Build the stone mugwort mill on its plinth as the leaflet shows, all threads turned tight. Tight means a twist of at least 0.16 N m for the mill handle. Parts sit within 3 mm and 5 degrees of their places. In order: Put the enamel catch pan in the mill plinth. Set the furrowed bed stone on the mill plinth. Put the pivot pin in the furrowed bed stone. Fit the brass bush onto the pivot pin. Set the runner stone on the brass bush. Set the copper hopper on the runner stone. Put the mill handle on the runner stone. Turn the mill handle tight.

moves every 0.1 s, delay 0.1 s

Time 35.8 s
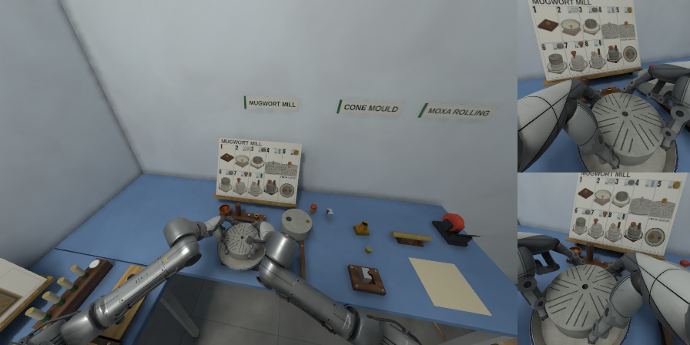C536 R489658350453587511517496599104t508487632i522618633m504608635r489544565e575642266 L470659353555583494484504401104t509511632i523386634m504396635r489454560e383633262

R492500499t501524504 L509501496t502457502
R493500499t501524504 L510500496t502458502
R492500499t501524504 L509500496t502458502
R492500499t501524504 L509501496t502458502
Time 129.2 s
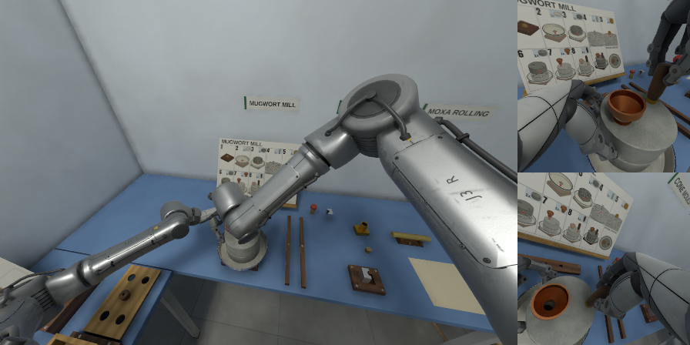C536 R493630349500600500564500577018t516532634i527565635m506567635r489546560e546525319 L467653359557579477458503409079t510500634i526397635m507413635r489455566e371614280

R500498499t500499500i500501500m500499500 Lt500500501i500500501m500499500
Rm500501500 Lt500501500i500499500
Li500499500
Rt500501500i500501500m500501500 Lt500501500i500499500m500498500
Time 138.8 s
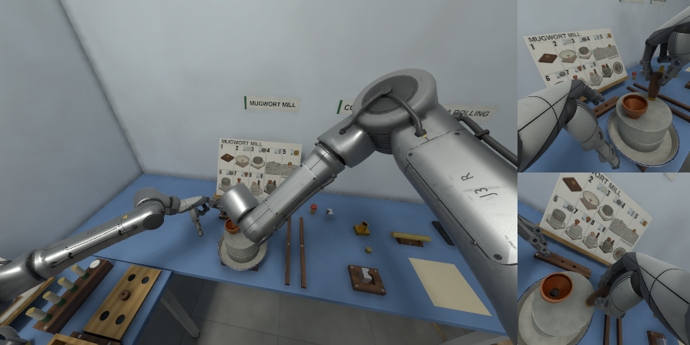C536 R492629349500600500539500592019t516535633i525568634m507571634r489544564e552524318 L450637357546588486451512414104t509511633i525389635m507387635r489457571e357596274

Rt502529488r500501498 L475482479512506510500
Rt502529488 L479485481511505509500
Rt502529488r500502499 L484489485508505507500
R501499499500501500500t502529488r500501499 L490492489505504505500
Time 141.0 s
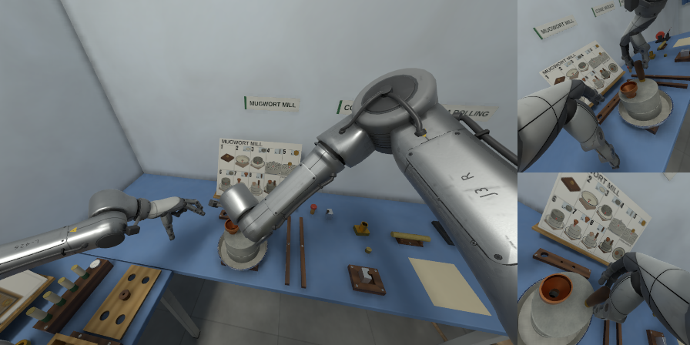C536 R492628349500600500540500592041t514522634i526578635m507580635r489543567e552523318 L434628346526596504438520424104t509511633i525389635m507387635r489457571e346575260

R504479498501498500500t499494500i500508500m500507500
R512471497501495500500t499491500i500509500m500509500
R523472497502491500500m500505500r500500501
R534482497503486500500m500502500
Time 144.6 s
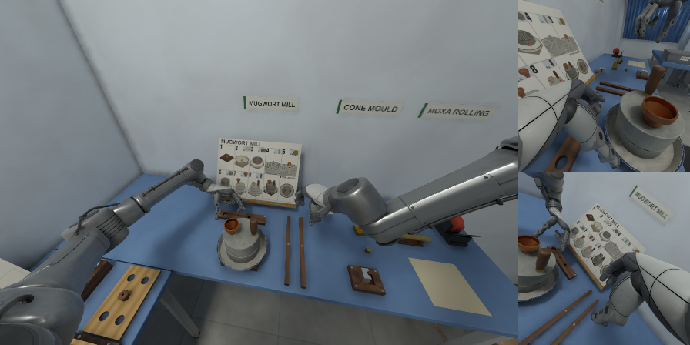C536 R535613346496599514473486595060t512513634i526588635m507588635r489543571e614516293 L466650375528579445409503458093t509510633i525390636m507414635r489457571e392600316

L504510491m500505500
L503505493m500505500
L503501494m500505500
L503499494m500505500
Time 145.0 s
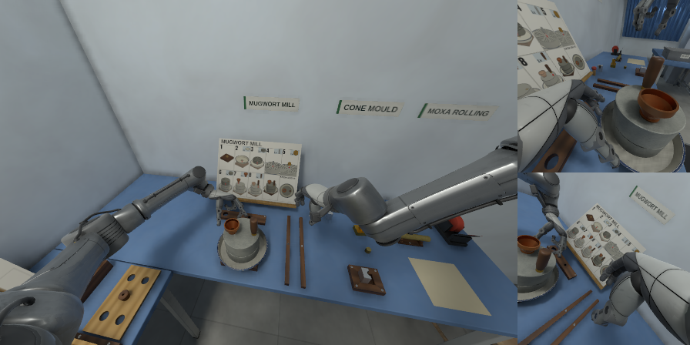C536 R535613346496599514473486595060t512513634i526588635m507588635r489543571e614516293 L468654373528579446410503457090t509510633i525390636m507419635r489457571e391602314

L503499494m500505500
L503499495m500505500
L503499496m500505500
L503499497m500505500
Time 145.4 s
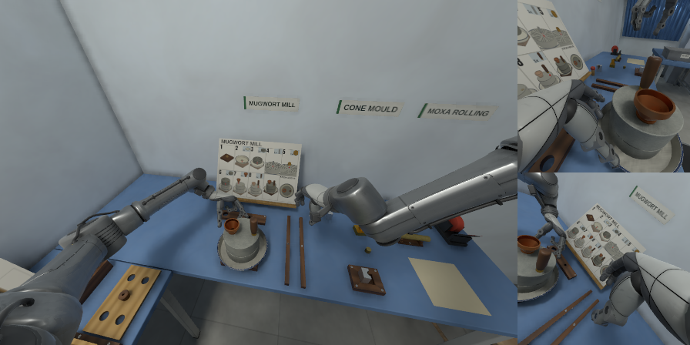C536 R535613346496599514473486595060t512513634i526588635m507588635r489543571e614516293 L469654371528579446410503457086t509510633i525390636m506426635r489457571e390603313

L502499497m500505500
Lm500505500
Lm500505500
Lm500505500
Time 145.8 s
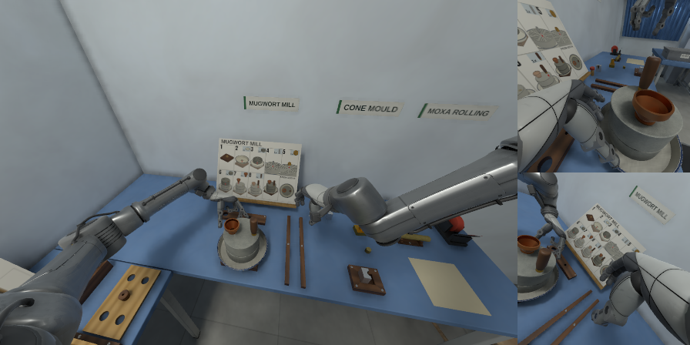C536 R535613346496599514473486595060t512513634i526588635m507588635r489543571e614516293 L469654370528579446410503457083t509510633i525390636m506432635r489457571e390603313

Lm500505500
Lm500505500
Lm500505500
Lm500505500
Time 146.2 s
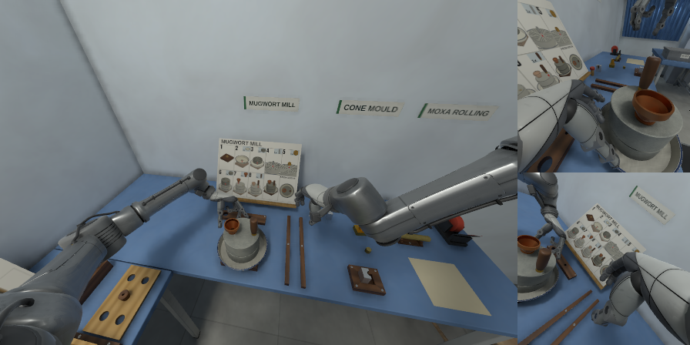C536 R535613346496599514473486595060t512513634i526588635m507588635r489543571e614516293 L469654370528579446410503457080t509510633i525390636m506439636r489457571e390603313

Lm500505500
Lt500493502i500501500m500502499
Lt501481503i500506501m500505496r500500498
Lt500498500i500498499m500502500r500500501
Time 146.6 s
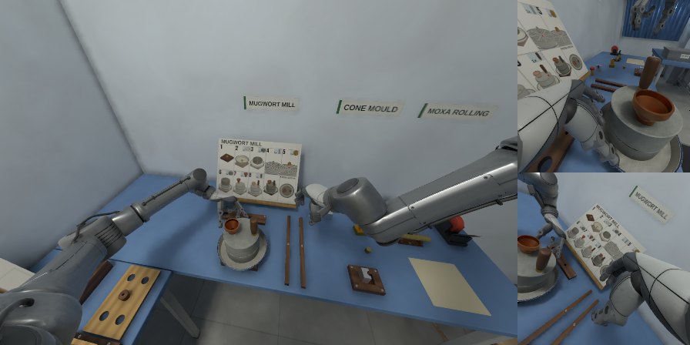C536 R535613346496599514473486595060t512513634i526588635m507588635r489543571e614516293 L469654370528579446410503457066t510502635i525395637m506445634r489457570e390603313

Lt500501498i501497498r500500501
Lt500504498i501495498
Lt500498499
Lt501495500i500496498
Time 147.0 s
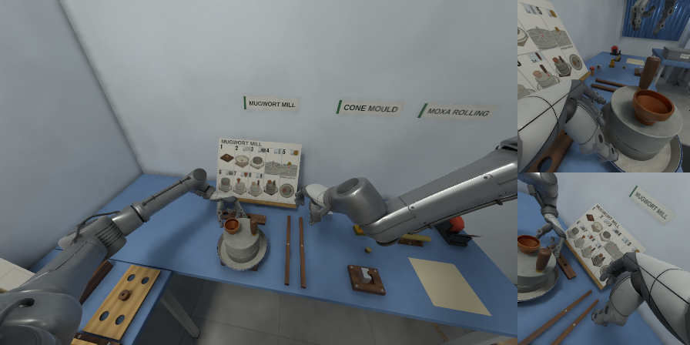C536 R535613346496599514473486595060t512513634i526588635m507588635r489543571e614516293 L469654370528579446410503457065t510502634i525397637m506446635r489457571e390603313

Lt501494500i500496498
Lt501494500i500491497
Lt501493500
L501499499t501493500
L502499498t501493500
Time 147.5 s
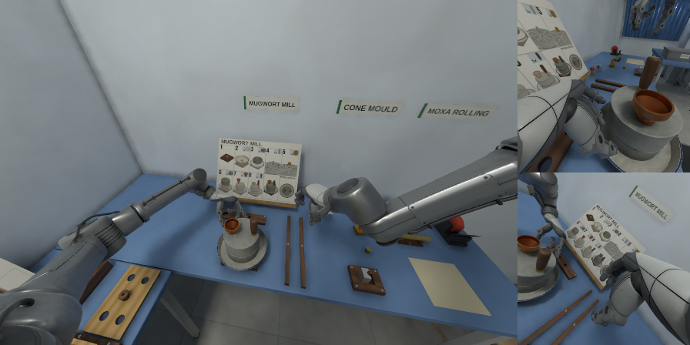C536 R535613346496599514473486595060t512513634i526588635m507588635r489543571e614516293 L469654370528579446410503457057t512493634i525393636m506446635r489457571e390603313

Lt501493501
L501499498t501493501
Lt501494500
Lt501494500
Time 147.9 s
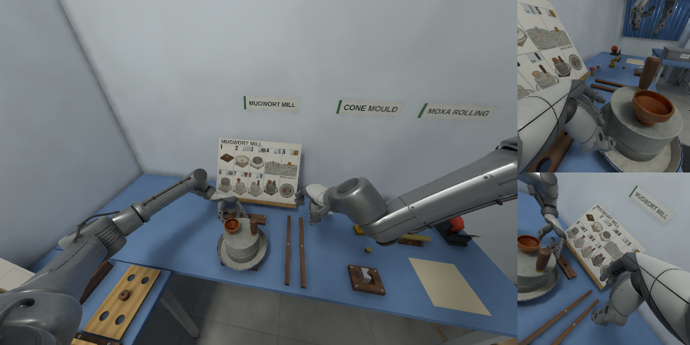C536 R535613346496599514473486595060t512513634i526588635m507588635r489543571e614516293 L470654370528579446410503457049t513484634i525393636m506446635r489457571e390603313

Lt501494500
Lt501495500
Lt501495500
Lt501495500
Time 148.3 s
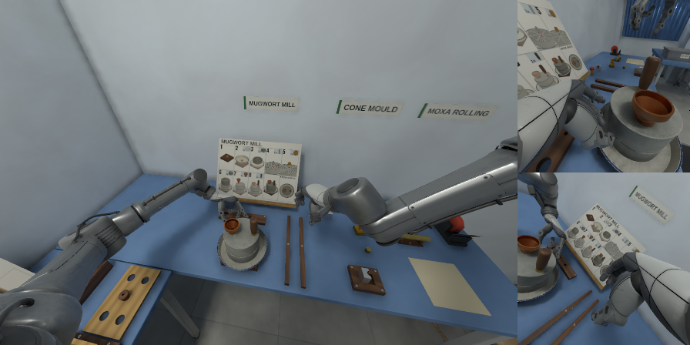C536 R535613346496599514473486595060t512513634i526588635m507588635r489543571e614516293 L470654370528579446410503457042t514477634i525392636m506446635r489457571e390603313

Lt501496500
Lt501496500
Lt501496500
Lt501496500
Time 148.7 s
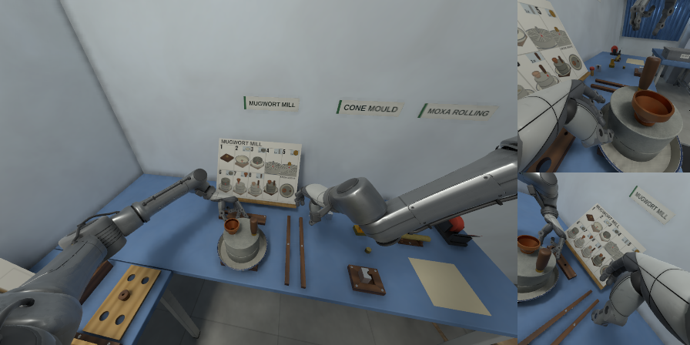C536 R535613346496599514473486595060t512513634i526588635m507588635r489543571e614516293 L470654370528579446410503457037t515472634i525392636m506446635r489457571e390603313

Lt501496500
Lt501497500
Lt500497500
Lt500497500
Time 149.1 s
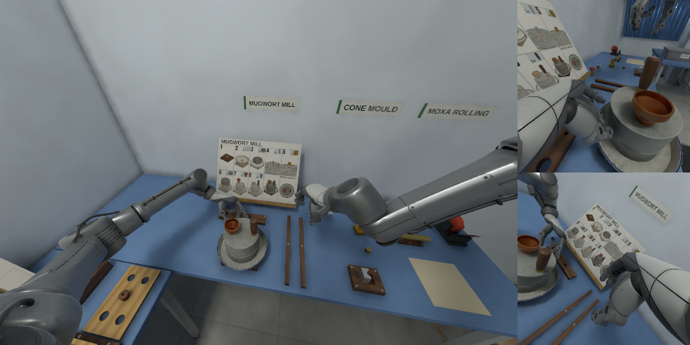C536 R535613346496599514473486595060t512513634i526588635m507588635r489543571e614516293 L470654370528579446410503457032t516467634i525392636m506446635r489457571e390603313

Lt500497500
Lt500497500
Lt500497500
Lt500497500
L501499498t500497500
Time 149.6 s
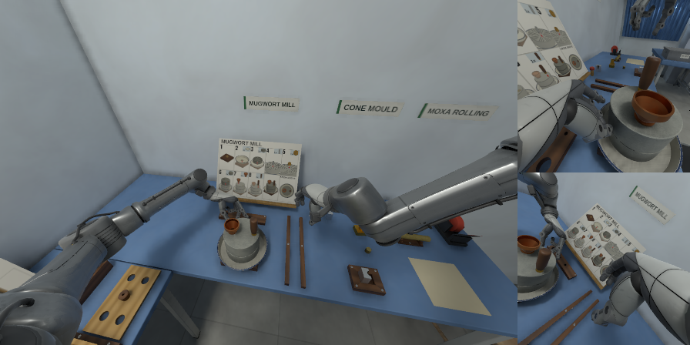C536 R535613346496599514473486595060t512513634i526588635m507588635r489543571e614516293 L470654370528579446410503457028t516463634i525392636m506446635r489457571e390603313

L502499497t500497500
Lt500497500
Lt500497500
Lt500497500
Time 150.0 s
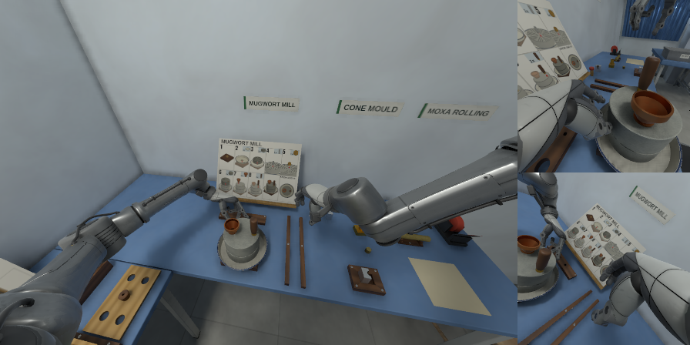C536 R535613346496599514473486595060t512513634i526588635m507588635r489543571e614516293 L470654370528579446410503457024t517459634i525392636m506446635r489457571e390603313

Lt500497500
Lt500497500
Lt501497500
Lt501489496i500502501m500506497r500500499
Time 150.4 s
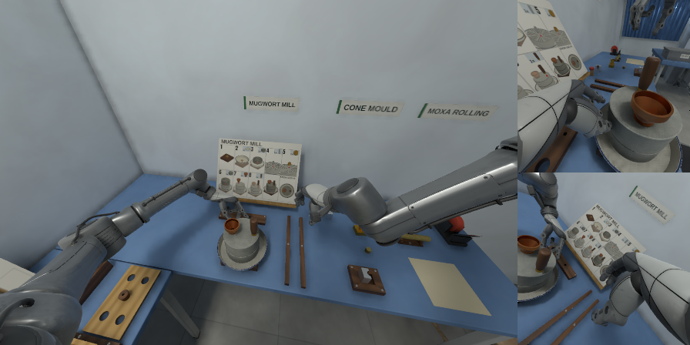C536 R535613346496599514473486595060t512513634i526588635m507588635r489543571e614516293 L470654370528579446410503457021t517456635i525392636m506445635r489457571e390603313

Lt502477489i500510502m499511493r500500497
Lt504470484i500515502m498515491r500500497
Lt501484492i500507501m499509495r500500497
Lt496520508i501489497m501491505r500500503
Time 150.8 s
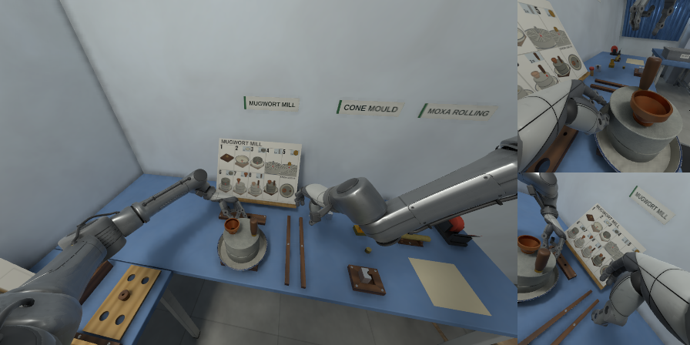C536 R535613346496599514473486595060t512513634i526588635m507588635r489543571e614516293 L470654370528579446410503457000t522433624i525405638m506456629r489457568e390603313

L500499499t495522511i501490497
L499499502i500495498
L498499505i500502499
L497499506t499506502i500504499
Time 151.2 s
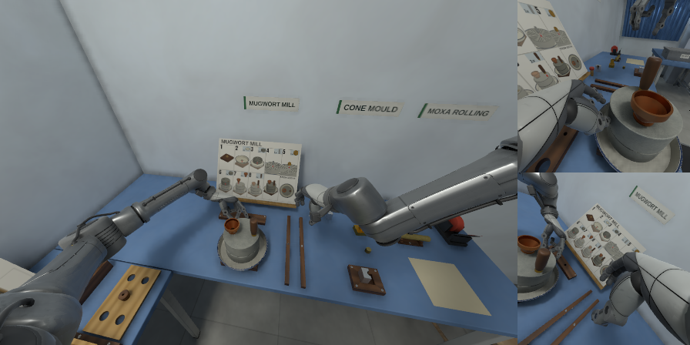C536 R535613346496599514473486595060t512513634i526588635m507588635r489543571e614516293 L470654371528579446410503457009t519448632i526396636m506450633r489457572e391603313

L496498507i500504500
L496496507500500500500i500506500
L496494508i500506501m500495503
L494487510i500505500
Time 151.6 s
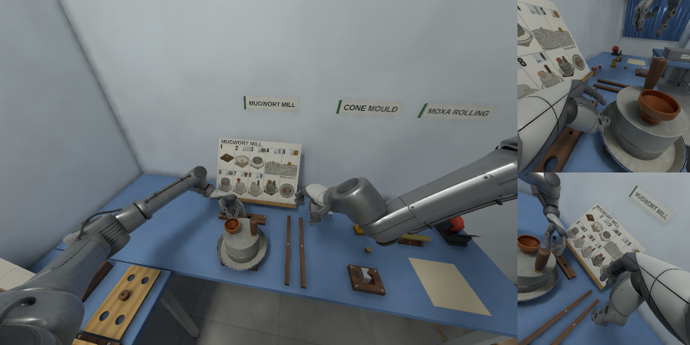C536 R535613346496599514473486595060t512513634i526588635m507588635r489543571e614516293 L468653374529579445410503457006t519448632i526403635m506449633r489457572e393602315

L491478512i500505500
L483471510504498502500
L474468503508495503500i500505500e472480493
L469475491511492504500t499508501i500505500m500496502
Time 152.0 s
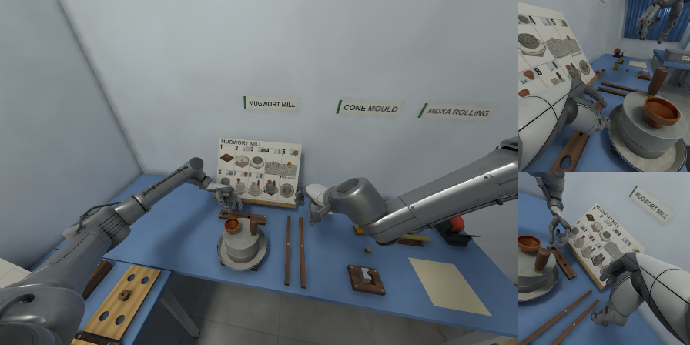C536 R535613346496599514473486595060t512513634i526588635m507588635r489543571e614516293 L462644379528581449410503456004t519449632i526408636m506449634r489457572e386595314

L469484481513491505500i500505500
L470489475514491505500t498509502i500505500
L471490474514491505500t499508501i500505500
L471491475514491505500t499505501i500505500
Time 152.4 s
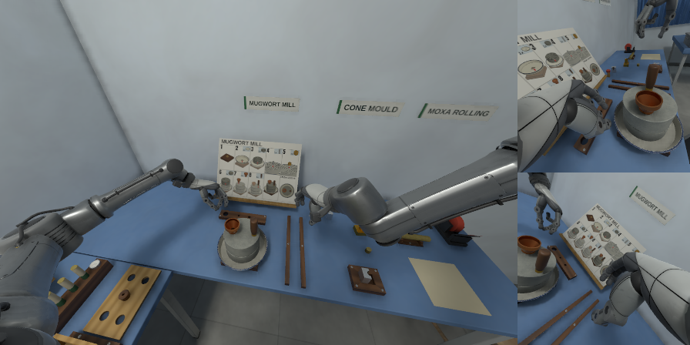C536 R535613346496599514473486595060t512513634i526588635m507588635r489543571e614516293 L449637372527592470417507445010t517456634i526415636m506445636r489457572e366588298

L471491475514491505500t499503500i500505500
L471491475514491505500t499503500i500505500
L472491475513491506500i500505500
L475492477512491505500t500502501i500505500m501501500
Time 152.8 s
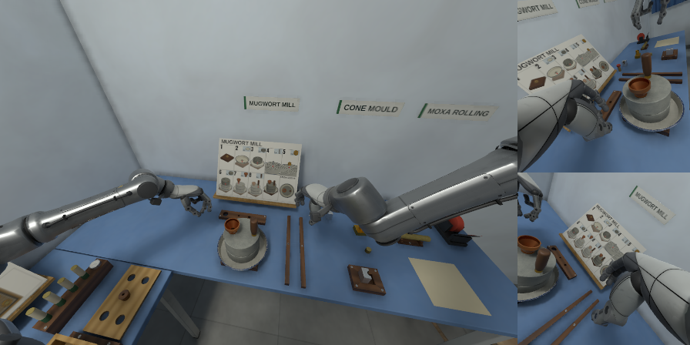C536 R535613347496599514473486595060t512513634i526588635m507588635r489543571e614516293 L436634363522597494424513436012t517461634i526422636m506445636r489457572e352577278

L478493479511493504500t500502501i500505500
L483495484509495503500i500505500m500500499
L488497489506496503500t500501500i500505500m500500499
L493498493504497502500i500506500
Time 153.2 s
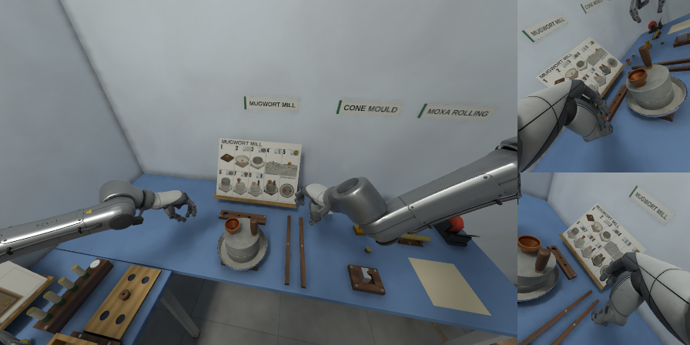C535 R536613347496599514473486595060t512513634i526588635m507588635r489543571e614516294 L427631356516598511430519431010t516463635i526428636m507445635r489457572e346571266

L495499496502498501500i500506500
L497499497501499501500i500506500
Li500506500
Li500506500
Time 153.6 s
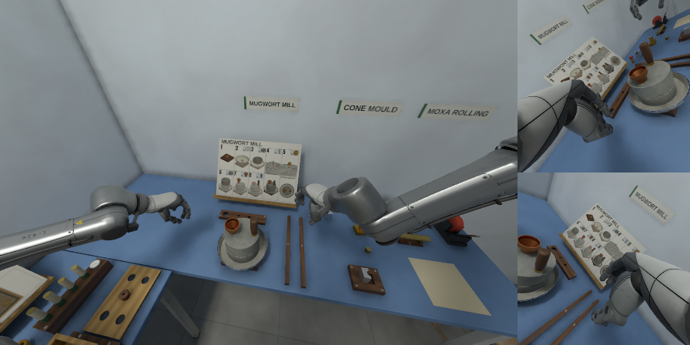C536 R536613347496599514473486595060t512513634i526588635m507588635r489543571e614516294 L425630355514598515431520430007t516464635i526436636m507445635r489457572e346571263

Li500506500
Lt500498500i500499500m500492500
Lt500501500i500494500m500489501
Lt499505500i500490500m500487501
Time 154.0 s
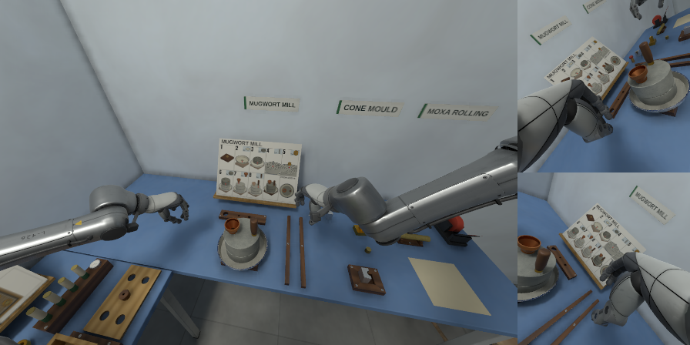C536 R535613347496599514473486595060t512513634i526588635m507588635r489543571e614516294 L425631355514598514431520430006t516463635i526440636m507441635r489457572e346571263

L501499499t499509500i500489500m500489500
Lt498510500i500489500m500489500
Lt498510500i500489500m500489500
Lt498511500i500490500m500489500
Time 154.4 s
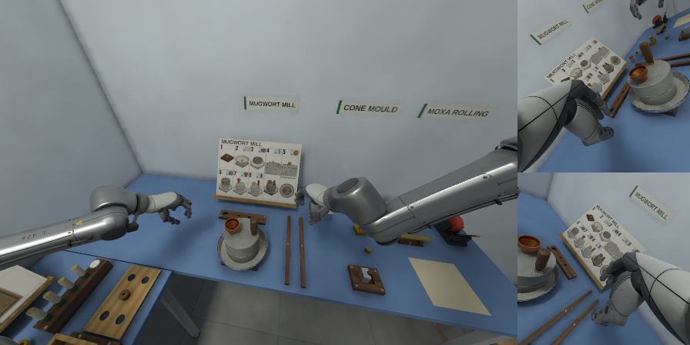C536 R535613347496599514473486595060t512513634i526588635m507588635r489543571e614516294 L425631355514598514431520430028t515471635i526427636m507428635r489457572e346571263

Lt498511500i500490500m500489500
Lt499509500i500491500m500491500
hold
hold
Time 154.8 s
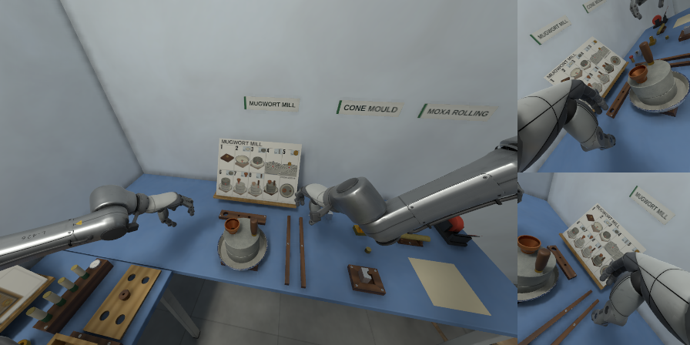C536 R535613347496599514473486595060t512513634i526588635m507588635r489543571e614516294 L425631355514598514431520430056t513485635i526413636m507413636r489457572e346571263

hold
hold
hold
hold
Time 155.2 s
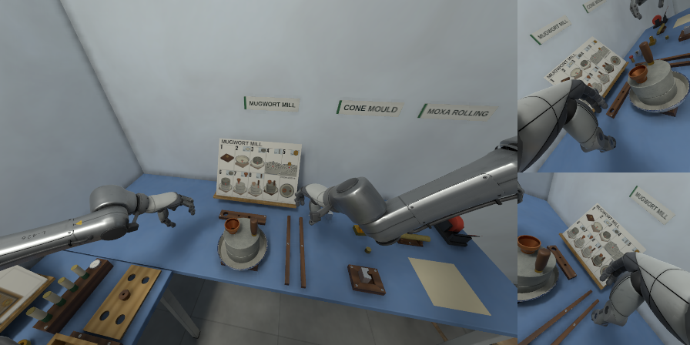C536 R535613347496599514473486595060t512513634i526588635m507588635r489543571e614516294 L425631355514598514431520430059t512486635i526412636m507411636r489457572e346571263

hold
hold
hold
hold
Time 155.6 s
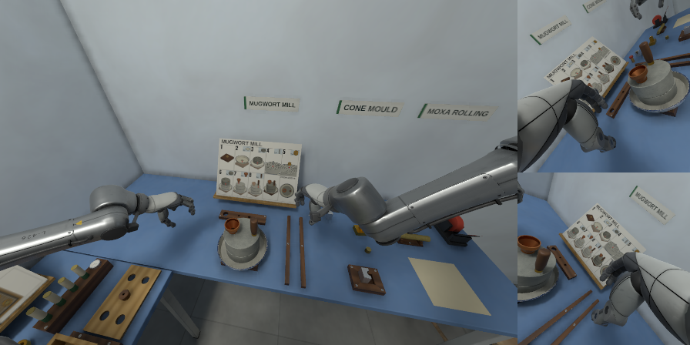C536 R535613347496599514473486595060t512513634i526588635m507588635r489543571e614516294 L425631355514598514431520430059t512486635i526412636m507411636r489457572e346571263

done
